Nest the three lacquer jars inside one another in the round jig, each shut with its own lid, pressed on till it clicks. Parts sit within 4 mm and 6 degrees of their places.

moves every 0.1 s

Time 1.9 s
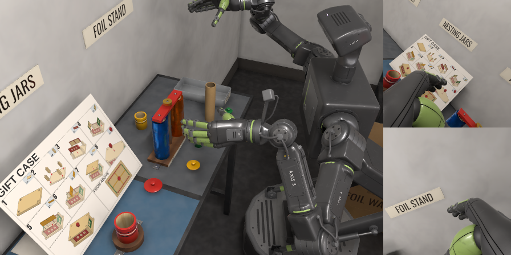C540 R507641563428542445433476570096t515488623i521606624m504606625r487607622l472604602e573677629 L505665453447527580584504554096t515512623i521394624m504394625r487393622l472396602e577712387

R501499500 L501499500
Rm500498500
Ri498500500m500481499r500489501l500498501
R500500501i496500500m500456485r500458494l502476507 L500499501
Ri495500500m502444462r502436467l506446496
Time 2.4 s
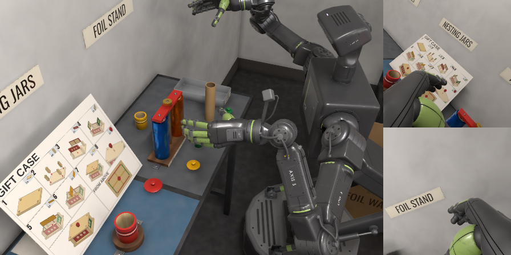C540 R507641563428542445433476570087t515488623i518605624m504575619r487580621l473591608e572677628 L505665453447527580584504554096t515512623i521394624m504394625r487393622l472396602e577712387

Ri496500500m502457456r503447447l507438468
Rm502480467r502475452l504460454
Rl502486464
Rm500498493r500500493
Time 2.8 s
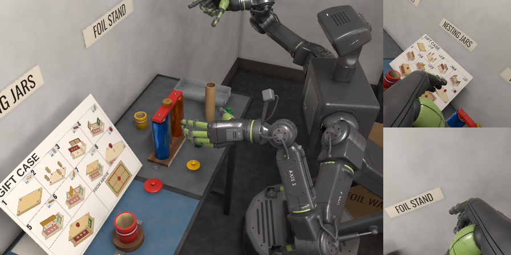C540 R507641563428542445433476570071t515488623i515605624m506543578r490540568l478538565e573677629 L505665453447527580584504554096t515512623i521394624m504394625r487393622l472396602e577712387

Rm500500495r500500498l501500497
Rl501500498
Rr500500499l501500498 L501497500
Re502498502 L501493500e500494500
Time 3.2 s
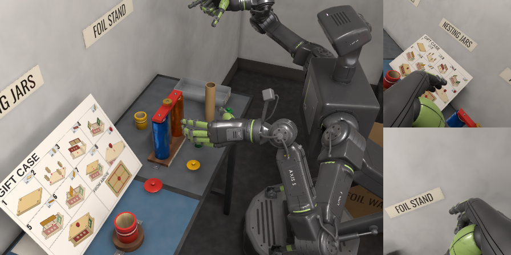C540 R506641564428542445433476570072t515488623i515605624m506544574r490540567l479538562e573677629 L505664453447527580584504554096t515512623i521394624m504394625r487393622l472396602e577712387

Rl500500498e503496503 L501490501e501491500
Re503495504 L500488501e501489500
Re504495504 L500487501e500488500
R501501501l500501499e505494505 L500485500e500486500
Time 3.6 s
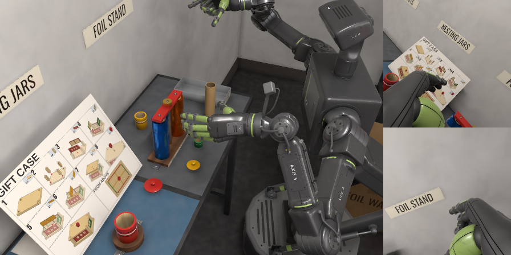C540 R506641564428542445433476570072t515488623i515605624m506544574r490540566l479538561e574674630 L505659453447527580584504554096t515512623i521394624m504394625r487393622l472396602e577707387

Re505493505 L501483500e500484500
Re505492505 L501481500e500482500
Re505491505 L501479501e500480500
R500500500e506490505 L501478501e500479500
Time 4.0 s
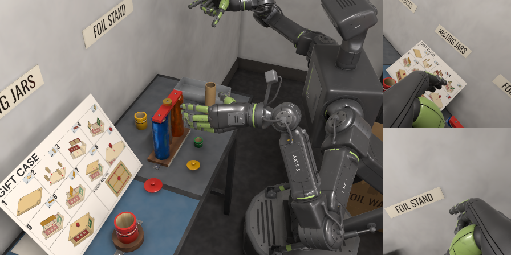C540 R507641564428542445433476570072t515488623i515605624m506544574r490540566l478539560e576671632 L505650453447527580584504554096t515512623i521394624m504394625r487393622l472396602e577699387

Re507490505 L501478501e500479500
Re507490505 L500478500e500479500
Re507489505 L500477500e500479500
Re508488505 L501478500e500479500
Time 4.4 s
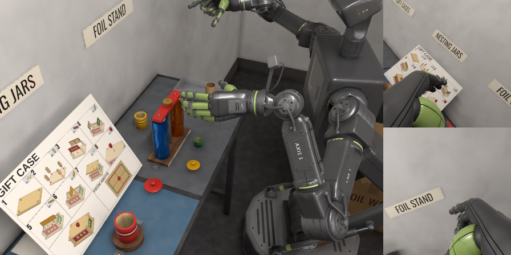C540 R506641563428542445433476570072t515488623i515605624m506544574r490540566l478539560e579666634 L505641453447527580584504554096t515512623i521394624m504394625r487393622l472396602e577690387

Re507489504 L501479501e500480500
Re507489504 L501480501e501481500
Re507489503 L501481500e501482500
R501499500e506490503 L501483500e501484500
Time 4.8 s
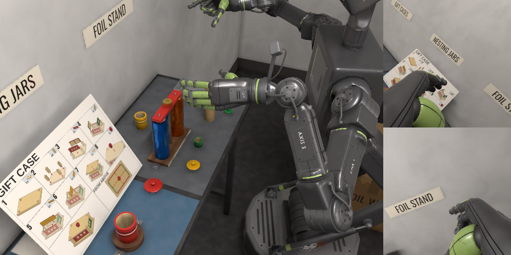C540 R506641564428542445433476570072t515488623i515605624m506544574r490540566l478539560e582661636 L505633453447527580584504554096t515512623i521394624m504394625r487393622l472396602e577681387

Re504492502 L501485500e500486500
Re504493502 L501487501e500488500
Re503495501 L501490501e500491500
R501498501 L501492500e500493500
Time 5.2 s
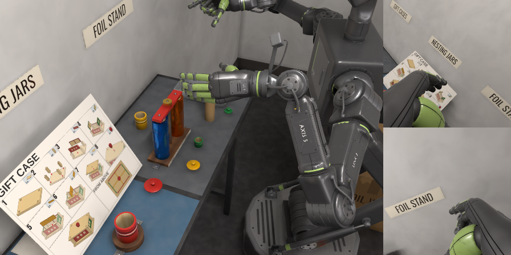C540 R506641563428542445433476570072t515488623i515605624m506544574r490540566l478539560e584658637 L505628453447527580584504554096t515512623i521394624m504394625r487393622l472396602e577676387

L501495500
hold
R501498500
hold
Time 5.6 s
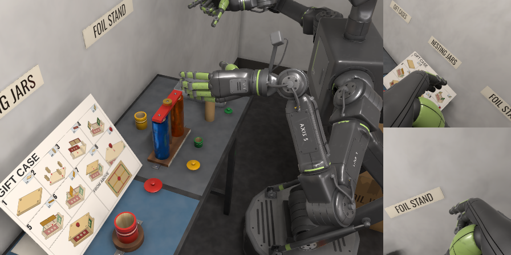C540 R506641564428542445433476570072t515488623i515605624m506544574r490540566l478539560e584658637 L505628453447527580584504554096t515512623i521394624m504394625r487393622l472396602e577675387

hold
R495502494499504498500t500502501i500496501
R489506488499508496500t500512501i500483499
R488514483499512494500i500484498
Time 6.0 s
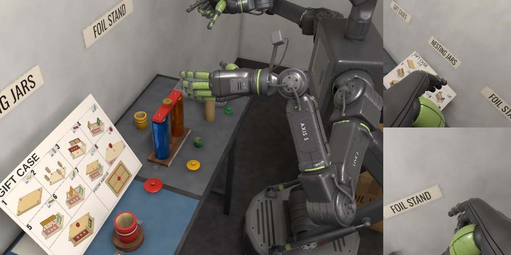C540 R503643561425544450438480576061t515493624i515594625m506544574r490540566l478539560e577658633 L505627453447527580584504554096t515512623i521394624m504394625r487393622l472396602e577675387

R492520482499515493500t500513501i500486493
R498523483498517492500i501487484e461493467
R504524484498517492500t500504498i501488486e467484469 L502498501
R510523485498514493500t500506493i501490490e476475474
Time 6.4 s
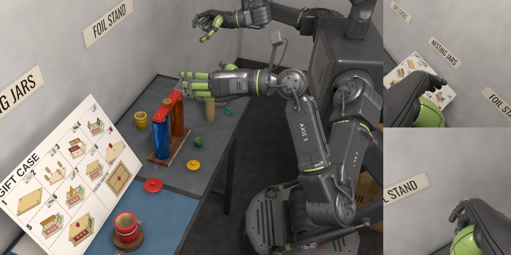C540 R502654553421552468456488589041t515504624i516577609m506544574r490540566l478539560e560656619 L504628453447527580584504554096t515512623i521394624m504394625r487393622l472396602e577675387

R514523485499511494500t500510486i501491497e484457478
R517524485499511494500t500511483i500494499e489437476 L502498501
R524533483498513492500t500510487i500495500e490428461
R531541482497515491500t501510494i500497500e488437445
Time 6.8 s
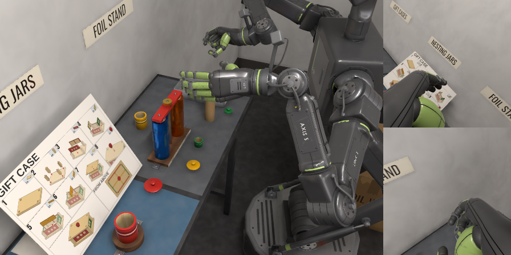C540 R509665547421558478469493595026t516516608i517570608m506544574r490540566l478539560e554632607 L505627453447527580584504554096t515512623i521394624m504394625r487393622l472396602e577675387

R537545484498516491500t501511498e485460438
R540545488498517491500t500501499i500498499r500500499l500500499e485480439
R540545494498516490500t500501499i501496499m500500498r500500497l501500498e489489445
R538545500497515490500i500499500m500500501r500501500l501500500e495491449
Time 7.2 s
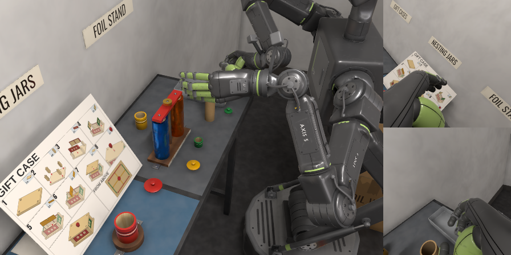C540 R525685542425566496492497600018t516522606i517567607m506543574r490540565l478539559e548620581 L505628452447527580584504554096t515512623i521394624m504394625r487393622l472396602e577675387

R532545502497515491500t501503500m500500501r500500501e495497456
R526545501497515491500t501504501l500500501e490515469
R519545500497515490500t501500500i500499500e486533482
R514545500497514491500t500502499i500496499m500500498r500501498l500500498e484548495
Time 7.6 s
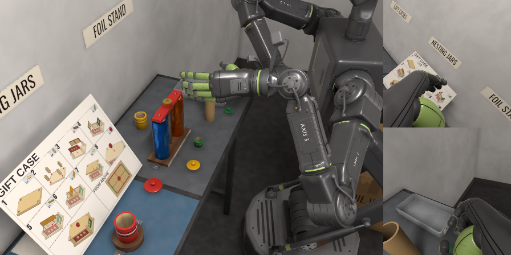C540 R538707543436576510517501599015t517525606i517566608m506543574r490540566l479539560e544626566 L505627452447527580584504554096t515512623i521394624m504394625r487393622l472396602e577675387

R512542500497514491500t500501500i500499500m500501500r500501500l500500499e487548501
R510536502498513491500t500504499i500498499m500500499r500500499e492538502
R508528502498512492500t500501501i499502501m500500501r500500501l500500501e496524500
R507521501498510494500i500502500e498513498
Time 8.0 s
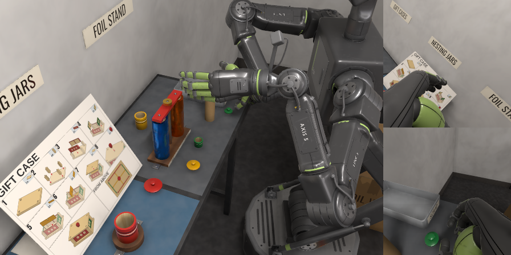C540 R542722543448584519536501593012t517528606i517566608m506543573r490540566l478539559e540642566 L505627453447527580584504554096t515512623i521394624m504394625r487393622l472396602e577675387

R505514501498507495500e499507500
R503509501499504496500i500501500
R502504502
hold
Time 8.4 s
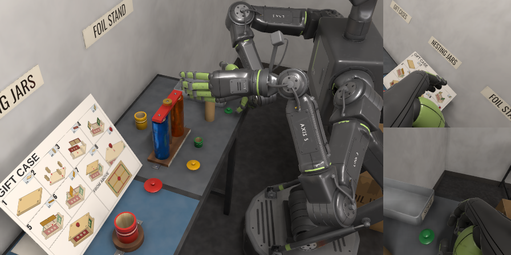C540 R543726544453586521540500591013t517527607i517567608m506543574r490541566l478539559e540645566 L505627453447527580584504554096t515512623i521394624m504394625r487393622l472396602e577675387

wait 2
R501499500
hold
R501498501
R502498501
hold
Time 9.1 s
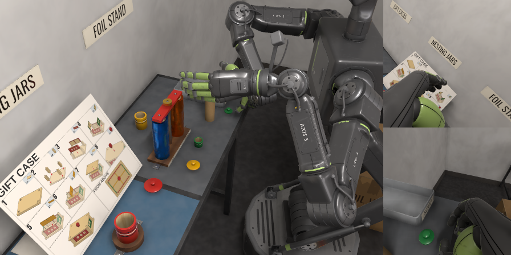C540 R543726544453586521540500592013t517527607i517567608m506543574r490541566l478539559e540644567 L505627453447527580584504554096t515512623i521394624m504394625r487393622l472396602e577675387

hold
hold
R490503505
R480507508
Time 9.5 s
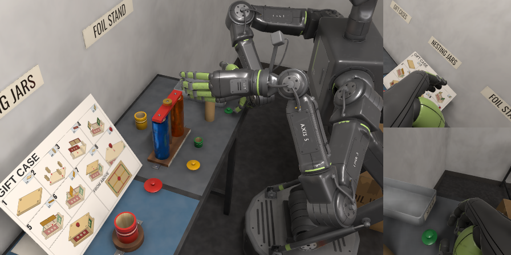C540 R540727545453586521540500592013t517527607i517567608m506543574r490541566l478539559e540645567 L505627452447527580584504554096t515512623i521394624m504394625r487393622l472396602e577675387

R478511509
R481514508t500505500i500495500
R489513505
R496510503i501495500
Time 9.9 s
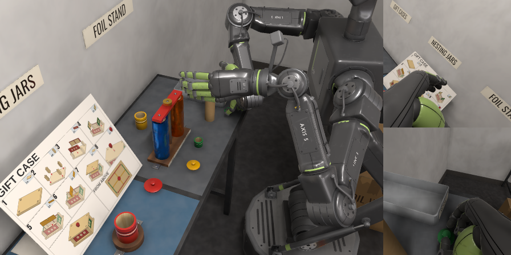C540 R533733547453586521540500591007t517531607i518563608m506543574r490541566l478539559e540647570 L505627453447527580584504554096t515512623i521394624m504394625r487393622l472396602e577675387

Ri501495500
Ri501495500
R501500501t500501500i500495500
Ri499500500
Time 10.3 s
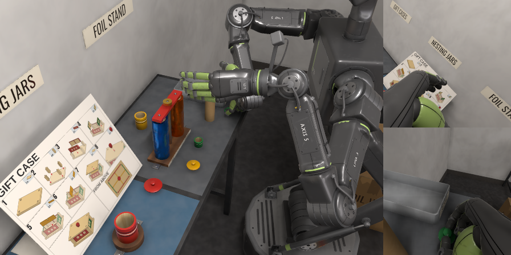C540 R533733547453586521540500592004t517532607i518559608m506543574r490541566l478539559e540648570 L505627453447527580584504554096t515512623i521394624m504394625r487393622l472396602e577675387

Rt500501499i500498499
Rt501503498i501496498m500500497r500500497l501500498
R501497498500498500500t500504498i501495497
R502493493500493500500t500505498i501494497m500500497r500500497l501501497
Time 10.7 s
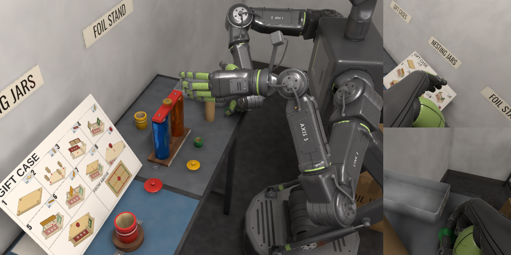C540 R533733547453586520538500592003t518533606i518559607m506543571r490540564l479539558e540648569 L505627453447527580584504554096t515512623i521394624m504394625r487393622l472396602e577675387

R501489485500488501500t500503499i501496498m500500497r500500497l501500497e500497492
R500487475500484501500t500502499i500497499m500500497r500500497e500506490
R497486468500483500500m500500497r500500497l500500498e499513493
R494484464500484500500m500501498r500501498e499518492
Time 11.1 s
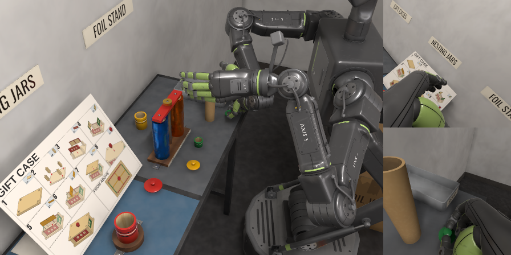C540 R532727534450586508516500599003t517533606i518559608m506543568r490540560l479540555e539650566 L505627452447527580584504554096t515512623i521394624m504394625r487393622l472396602e577675387

R488485462500485501500t500501499l500501499e500520490
R483490462500485501500t500502499i501496498e501525489
R480494463499486500500m500500499e501521490
R477497464499486500500t500503499i501495498m500500498r500501499l500501499e502518487
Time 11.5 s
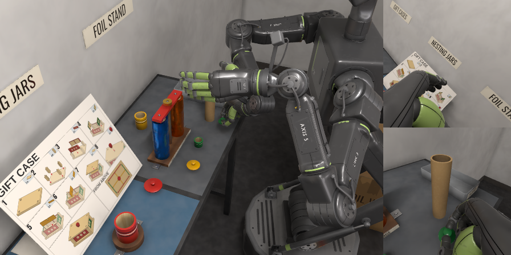C540 R525724519449586499497500600003t517533606i518559608m506544567r490541560l479540554e540659562 L505627453447527580584504554096t515512623i521394624m504394625r487393622l472396602e577675387

R476498467500485501500r500501498l500501498e502515489
R477498472500484501500t500504498i501494497m500501497e502512493
R480499478500483501500r499501498l500501498e502512498
R482499485499483501500r499501498e501508506
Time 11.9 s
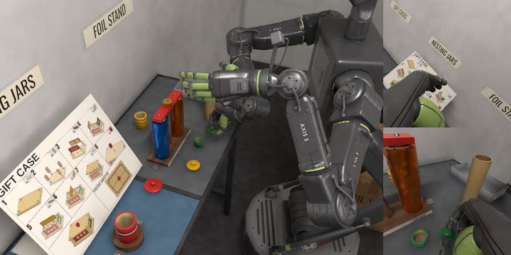C540 R514724505451586486471499596003t517533606i518558608m506545564r490542557l478542552e541665559 L505627452447527580584504554096t515512623i521394624m504394625r487393622l472396602e577674387

R485499492499484501500m500500499e500505511
R490499496499486501500e500506513
R495499499500490501500e501508509
R498499500t500502499i500496498e501505504
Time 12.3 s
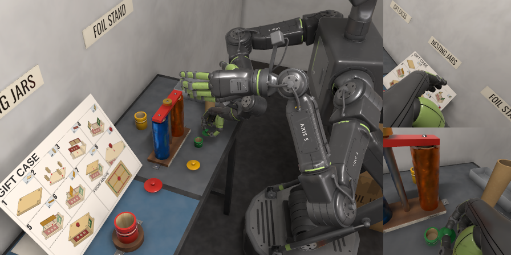C540 R510724503454586477456500590003t517533606i518558608m506545563r490543556l478542551e541667564 L505627453447527580584504554096t515512623i521394624m504394625r487393622l472396602e577674387

Rt500501500i500497499m500499502r500499502l501499501
Rm500499503l501499502
Rt500501499m500499504r500499503l501499503
R496500499499500500500l500499502
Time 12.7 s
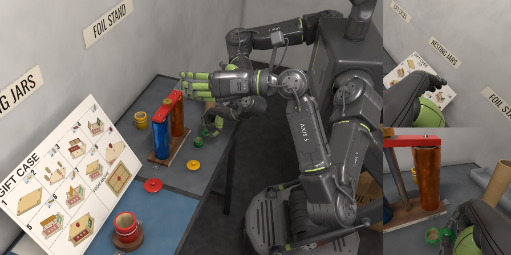C540 R510724503454586477455500589003t517533607i518559608m506544566r490542559l479541553e541668564 L505627453447527580584504554096t515512623i521394624m504394625r487393622l472396602e577674387

R486503494e502509495
R483504492e503514493
R487506495i501496498e503513494
R493505497e503511496
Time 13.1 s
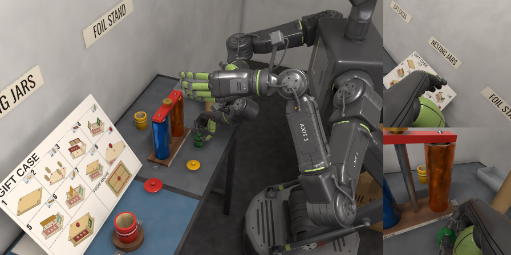C540 R503726500454586477455500589003t517533606i518559608m506544567r490542560l478540554e542672562 L505627453447527580584504554096t515512623i521394624m504394625r487393622l472396602e577674387

R498505499e503511498
R501507501e503511499
R502509502
R502511501
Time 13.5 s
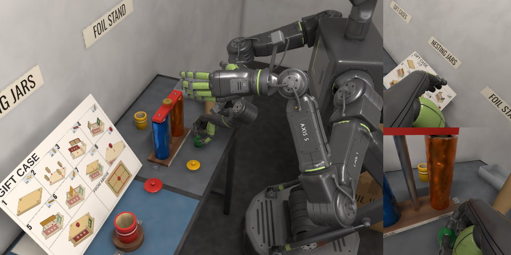C540 R503729500453585476455500589003t518533606i519559608m506544567r490542560l478540554e543676562 L505627453447527580584504554096t515512623i521394624m504394625r487393622l472396602e577674387

R503515501
R503517502t499502500
Rt499503499i500495499m500500499r500500499l501500499
Rm500501498r500501498l501501498
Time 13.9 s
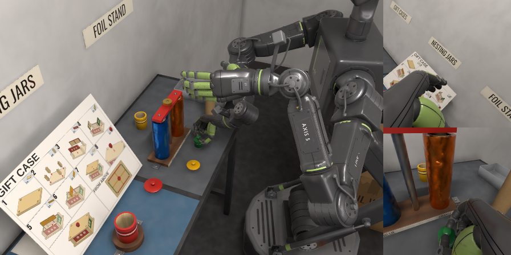C540 R503729500452585476455500589003t520533605i519559606m506544567r490541559l478540554e543677562 L505627453447527580584504554096t515512623i521394624m504394625r487393622l472396602e577675387

R502516501t498504499i500494500m500500497r500501497
Ri500494500m500500497l500501498
Rm500501498r500501498
R502513501
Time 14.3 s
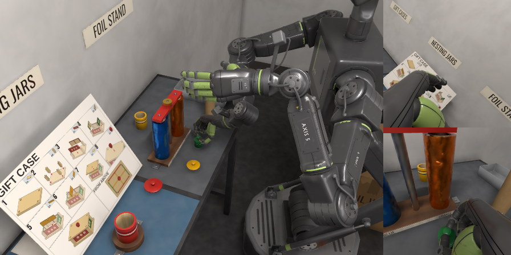C540 R503729500452585476455499589003t520533605i519559605m506545563r490543557l478542551e543677562 L505627453447527580584504554096t515512623i521394624m504394625r487393622l472396602e577675387

R501508501
R501504501
R501499501
R501491501
